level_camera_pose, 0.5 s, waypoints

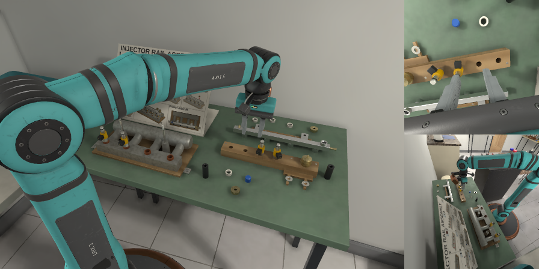R 144 545 693, -1 100 0, -95 -1 32, 40. Camera 671, -2 62 78, 100 3 0
R536636423499600500405499532040

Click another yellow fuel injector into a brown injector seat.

R545640423500600500406500535040
